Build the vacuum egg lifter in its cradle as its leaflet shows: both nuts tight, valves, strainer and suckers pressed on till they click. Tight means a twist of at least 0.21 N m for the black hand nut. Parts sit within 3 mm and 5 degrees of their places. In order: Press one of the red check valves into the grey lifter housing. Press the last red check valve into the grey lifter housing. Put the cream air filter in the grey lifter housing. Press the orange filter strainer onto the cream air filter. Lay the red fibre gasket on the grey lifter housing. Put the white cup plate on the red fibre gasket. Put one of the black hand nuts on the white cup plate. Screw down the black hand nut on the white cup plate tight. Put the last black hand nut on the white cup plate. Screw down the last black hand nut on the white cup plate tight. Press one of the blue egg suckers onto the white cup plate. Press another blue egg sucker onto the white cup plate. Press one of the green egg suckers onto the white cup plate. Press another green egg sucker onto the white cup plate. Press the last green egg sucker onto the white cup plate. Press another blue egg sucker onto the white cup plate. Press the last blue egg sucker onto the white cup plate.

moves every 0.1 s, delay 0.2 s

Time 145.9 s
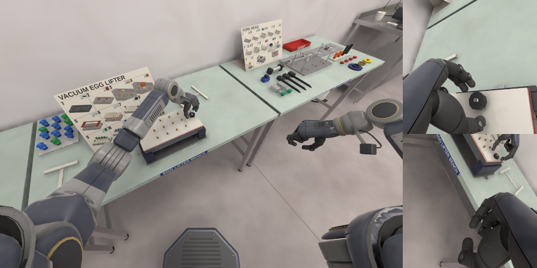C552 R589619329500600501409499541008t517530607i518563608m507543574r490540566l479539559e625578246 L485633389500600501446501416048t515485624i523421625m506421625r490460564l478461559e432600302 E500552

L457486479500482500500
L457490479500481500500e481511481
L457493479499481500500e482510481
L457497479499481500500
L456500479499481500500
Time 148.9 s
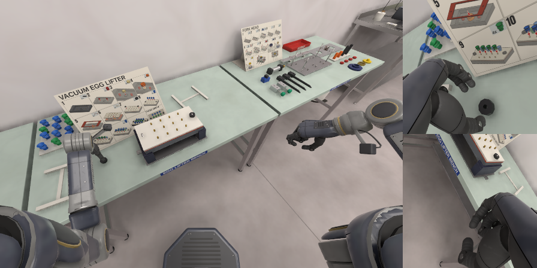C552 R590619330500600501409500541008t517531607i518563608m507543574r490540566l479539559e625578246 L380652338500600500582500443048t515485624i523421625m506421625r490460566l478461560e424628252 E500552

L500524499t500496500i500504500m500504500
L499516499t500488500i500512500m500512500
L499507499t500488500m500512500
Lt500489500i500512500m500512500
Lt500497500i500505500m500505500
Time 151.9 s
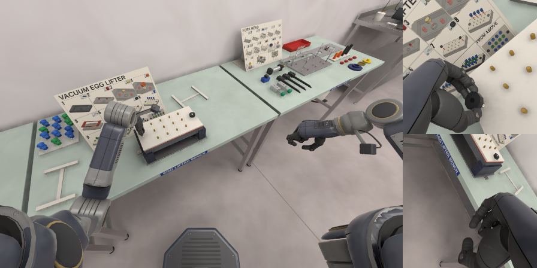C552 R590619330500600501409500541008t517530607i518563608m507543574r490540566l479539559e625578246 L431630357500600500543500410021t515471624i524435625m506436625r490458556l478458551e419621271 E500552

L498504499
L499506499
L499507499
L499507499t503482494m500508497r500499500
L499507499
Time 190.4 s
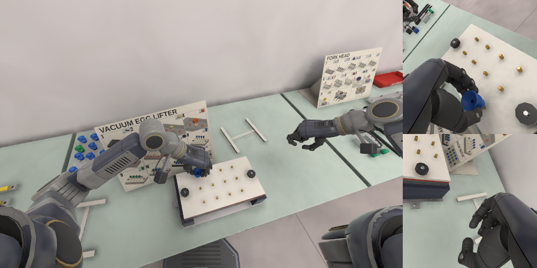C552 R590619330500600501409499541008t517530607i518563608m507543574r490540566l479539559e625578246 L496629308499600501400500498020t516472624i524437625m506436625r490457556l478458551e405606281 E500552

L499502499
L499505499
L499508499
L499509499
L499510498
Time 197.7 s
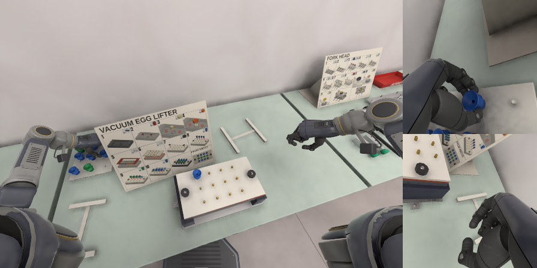C552 R590619330500600501409500541008t517530607i518563608m507543574r490540566l479539559e625578246 L382658344500600500425500434023t515473625i524435626m506435626r490459566l479461559e388600258 E500552

L504484502i499509498m500509497r500500497l501499498
L508469504t500484496l500500498
L513458508500499500500t501482495r500500497l500500498
L517454509500498500500l500500498e491485503
L520451510500498500500r500499497l500499498e491483504
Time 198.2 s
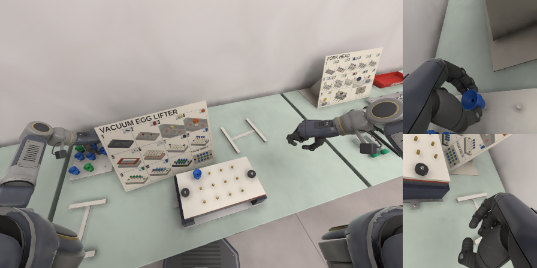C552 R590619330500600501409500541008t517530607i518563608m507543574r490540566l479539559e625578246 L384651345500600500425500434021t516471624i524435625m507436625r490459561l479460555e387599258 E500552

L521452508500497500500m499509496l500499498e492484506
L522452507500497499500e494484507
L523452506500497499500r500499498l500499498e494483509
L525452505500497500500e494481510
L527454503500497500500e495482510
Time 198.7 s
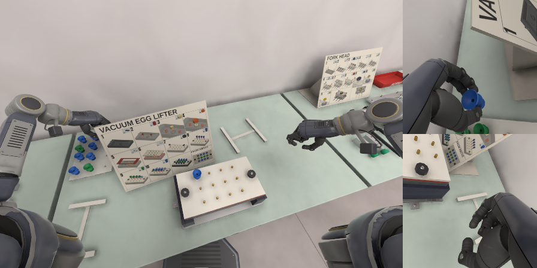C552 R590619330500600501409500541008t517530607i518563608m507543574r490540566l479539559e625578246 L395623351500600500429500430020t516471624i524435625m506436625r490458558l478459552e382589261 E500552

L529455500500497500500e496482510
L531457497500497500500e497482510
L534459494500496499500e497482509
L537462492500496499500e498482510
L540468488500497500500e499484510
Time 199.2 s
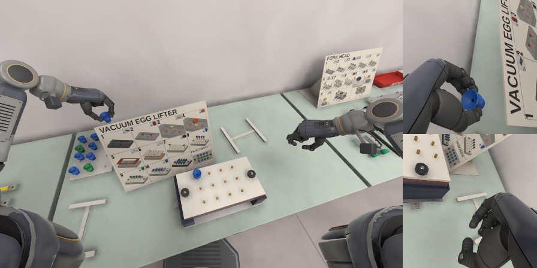C552 R590619330500600501409500541008t517530607i518563608m507543574r490540566l479539559e625578246 L409601352499600500432499426020t516471624i524435625m506436625r490458556l478458551e380581265 E500552

L543473485500497500500e500485510
L545481481500497499500e501489509
L547488478500497499500e502491509
L547496477500497500500t500483494i498509497m500509497r499499499e502494509
L547503476500497500500e504496512
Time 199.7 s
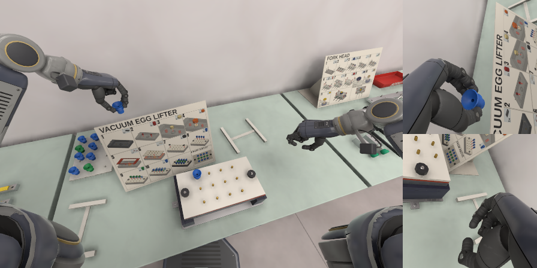C552 R590619330500600501409500541008t517530607i518563608m507543574r490540566l479539559e625578246 L434584344499600500438500422020t516471624i524435625m506436625r490458556l478458551e379571270 E500552

L546509476500497499500e506499513
L545514476500497499500e507500515
L544519476500497500500
L542523477500497500500
L540525479500496499500
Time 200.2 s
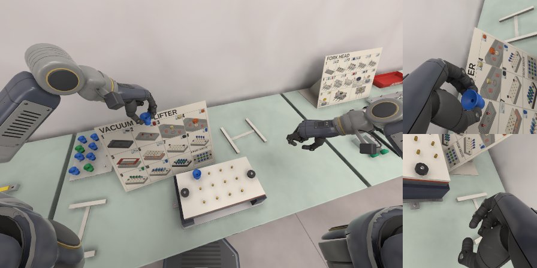C552 R590619330500600501409500541008t517530607i518563608m507543574r490540566l479539559e625578246 L457587333499600501442500418020t515471624i524435625m506436625r490457556l478458551e381570276 E500552

L540528479500496499500
L539530480500497500500
L538531481500497500500e529507530
L537533482500497499500e531510527
L536534482500497499500
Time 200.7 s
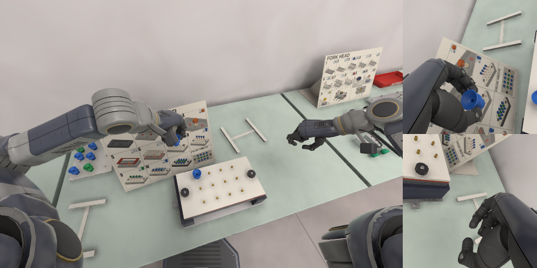C552 R590619330500600501409500541008t517530607i518563608m507543574r490540566l479539559e625578246 L480602322499600500447500415020t515471624i524435625m506436625r490457556l478458551e391573290 E500552

L535535483500497500500
L534535485
L532534487
L527529488e530516509
L515517492e517508505
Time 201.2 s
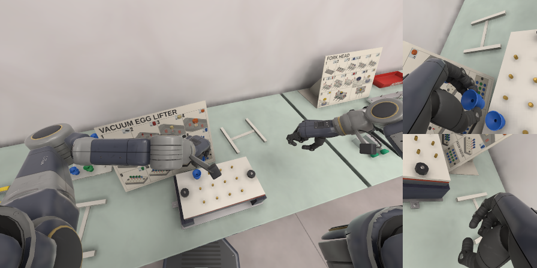C552 R590619330500600501409500541008t517530607i518563608m507543574r490540566l479539559e625578246 L500621314499600500452500413020t515471624i524435625m506436625r490457556l478458551e410582304 E500552

hold
hold
hold
hold
hold
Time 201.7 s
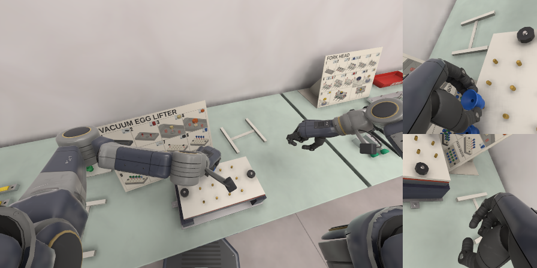C552 R589619330500600501409499541008t517530607i518563608m507543574r490540566l479539559e624578246 L508629311499600500452500412020t515471624i524435625m506436625r490457556l478458551e418586306 E500552

hold
hold
Lt499483495
hold
hold
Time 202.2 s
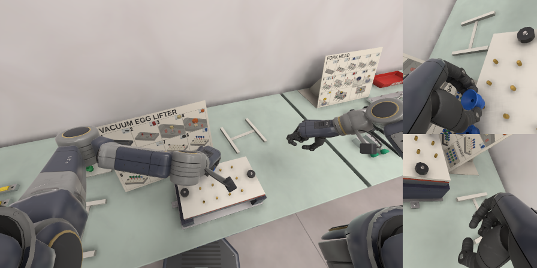C552 R589619330500600501409499541008t517530607i518563608m507543574r490540566l479539559e625578246 L508629311499600500452500413020t515471624i524435625m506436625r490457556l478458551e418586306 E500552

L496499500501500499500
L494498500502500498500
L496500499
L498502499
L499504499
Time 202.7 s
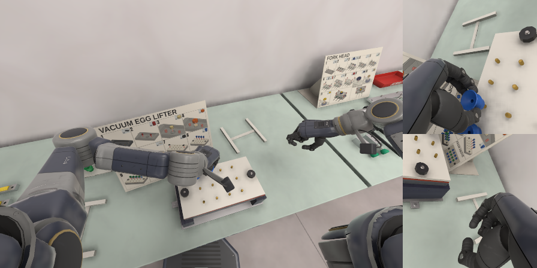C552 R589619330500600501409499541008t517530607i518563608m507543574r490540566l479539559e624578246 L507629311501600501452502413020t514471624i524436625m506436625r490457556l478458551e416586305 E500552

L499506499t502482495i499508498
L499508499
L499509499
L499509499
L499507499
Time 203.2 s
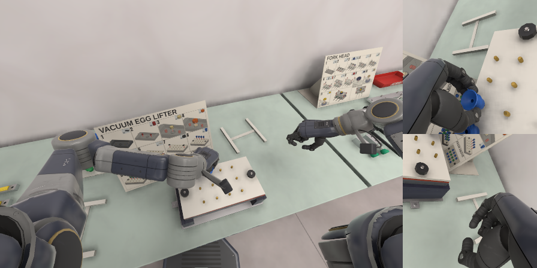C552 R589619330500600501409499541008t517530607i518563608m507543574r490540566l479539559e625578246 L506632311501600502452502413020t514471624i524435625m506436625r490457556l478458551e416588304 E500552

L498504499
hold
hold
hold
L498500499
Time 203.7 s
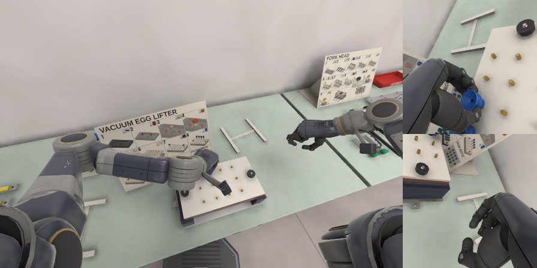C552 R589619330500600501409499541008t517530607i518563608m507543574r490540566l479539559e625578246 L506634312501600502451502413020t515471624i524436625m506436625r490457556l478458551e415589304 E500552

L499498499
hold
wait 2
Lt501491498i499504499m500505499
Lt500501500i500501500m500501500
Lt500502500i500499500m500499500
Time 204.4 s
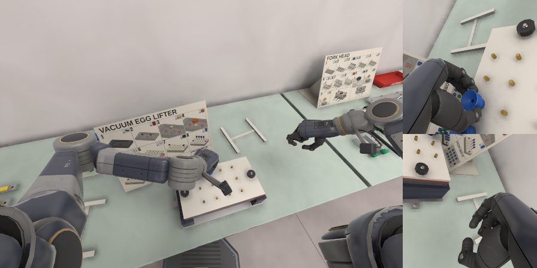C552 R589619330500600501409499541008t517530607i518563608m507543574r490540566l479539559e625578246 L507634311501600502452502413022t515472624i524435625m506435626r490457556l478458551e416589303 E500552

L498499499t500502500i500497500m500497500
Lt500503500i500496500m500496500
Lt500507500i500492500m500492500r500501502l500501501
Lr501503503l501503503
Lr500502506l501502505
Lr500501504
Ll500500502
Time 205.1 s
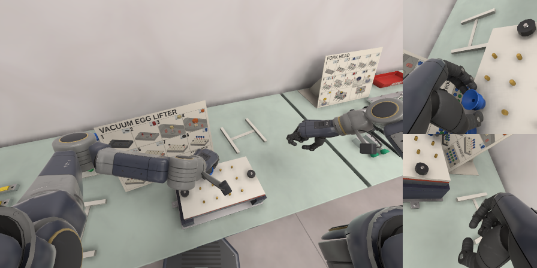C552 R589619330500600501409499541008t517530607i518563608m507543574r490540566l479539559e625578246 L506634311501600502452502413037t515479624i524427625m506427626r490459557l478460552e415589303 E500552

L499492499i499500500r500500502l500500502e502493504
L498478499
L491466501t500502500i500499500m500498499r500500502
L478460503r500500502l501500502
L466459506i500499500m500499500r500500502e467477489
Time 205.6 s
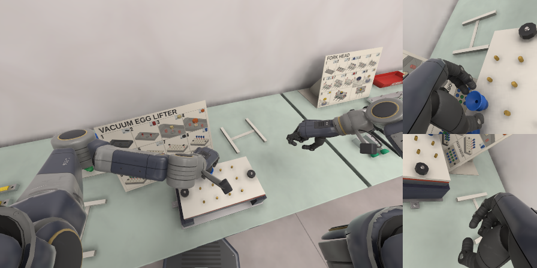C552 R589619330500600501409499541008t517530607i518563608m507543574r490540566l479539559e625578246 L506629311501600502452502413040t515481624i524426625m506426626r490460563l478461557e416586305 E500552

L459463507500501500500r500500502l500500502e458477480
L456467508500502500500l500500501e453481470
L454470508500502500500r500500501
L453472509500502501500
L452474509499502501500
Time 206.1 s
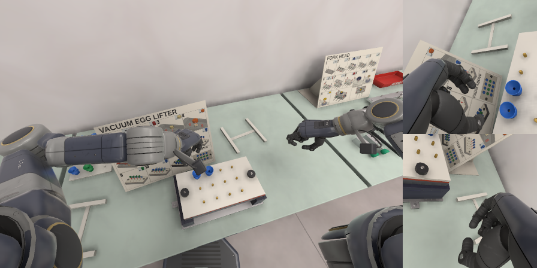C552 R589619330500600501409499541008t517530607i518563608m507543574r490540566l479539559e625578246 L489609315501600502450502413043t514482624i524425625m506424625r490460565l479461559e398576296 E500552

L451476510
L450479510500502500500
L449481510500502500500e482502455
L448482510500502500500e487501460
L448484510
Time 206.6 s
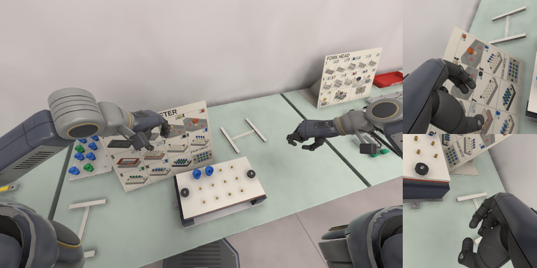C552 R590619330500600501409499541008t517530607i518563608m507543574r490540566l479539559e625578246 L462595320501600502448502415043t514482624i524425625m506424625r490460566l479461559e380574271 E500552

L448487510499502501500
L447490510499502501500
L447493511e498503482
L446496511500501500500e498501484
L446499510500502501500e499500489
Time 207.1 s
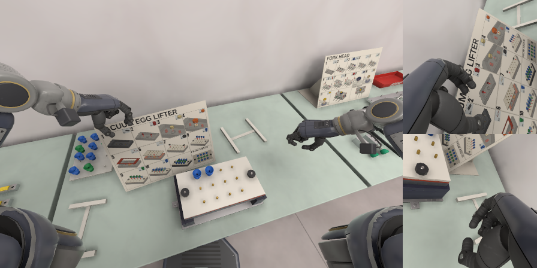C552 R590619330500600501409499541008t517530607i518563608m507543574r490540566l479539559e625578246 L434587326501600501445501417043t514482624i524425625m506424625r490460566l479461559e376576253 E500552

L446503510500502501500e500502493
L447507510500502501500e500502496
L449513510e501504499
L451519510500501501500e501504500
L454526509500502501500
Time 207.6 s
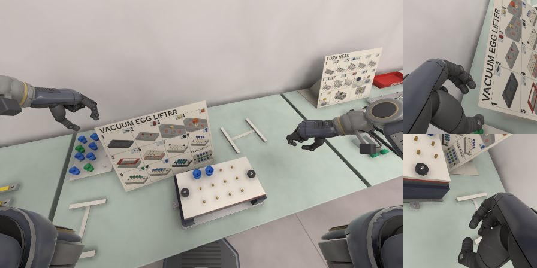C552 R590619330500600501409500541008t517530607i518563608m507543574r490540566l479539559e625578246 L405588332501600501442501418043t514482624i524425625m506424625r490460566l479461559e375577248 E500552

L457532508500502501500
L462538507500502501500
L468543506
L474546505500501501500e505513504
L479549503500502501500e506513504
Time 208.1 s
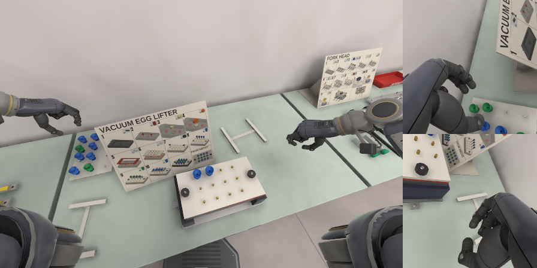C552 R590619330500600501409500541008t517530607i518563608m507543574r490540566l479539559e625578246 L380604337500600500440500420043t514482624i524425625m506424625r490460566l479461559e377582249 E500552

L485551502e508516505
L490552502e509518505
L493551501e509518505
L496548500501501500500e509516505
L498535499
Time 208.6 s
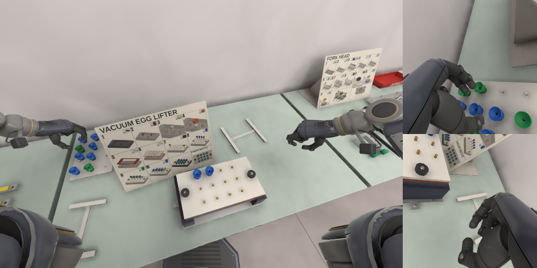C552 R590619330500600501409500541008t517530607i518563608m507543574r490540566l479539559e625578246 L369631339500600500438500422043t514482624i524425625m506424625r490460566l479461559e381591252 E500552

L499516499
L500502499
hold
hold
hold
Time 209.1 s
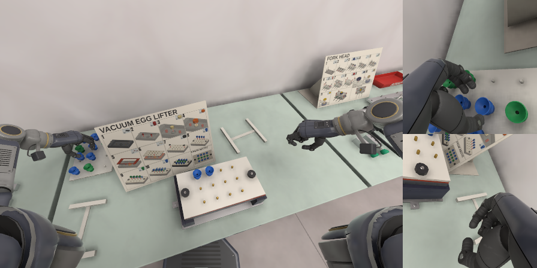C552 R590619330500600501409500541008t517530607i518563608m507543574r490540566l479539559e625578246 L368647339500600500437500422043t514482624i524425625m506424625r490460566l479461559e384596253 E500552

L499510500
L498520500500499500500
L499525500
L499523500t501496500i500504500m500504500
L500515499t501488500i500512500m500512500
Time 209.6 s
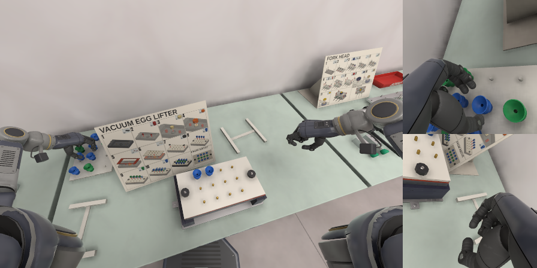C552 R590619330500600501409500541008t517530607i518563608m507543574r490540566l479539559e625578246 L368651340500600500437500422043t514482624i524425625m506424625r490460566l479461559e385597254 E500552

L500505499i500512500m500512500
Lt500489500i500511500m500511500
Lt500502500i500501500
Lt500494498i499503499m500503498r500500499
Lt501485496i499506498m500505497r500500497l500500498
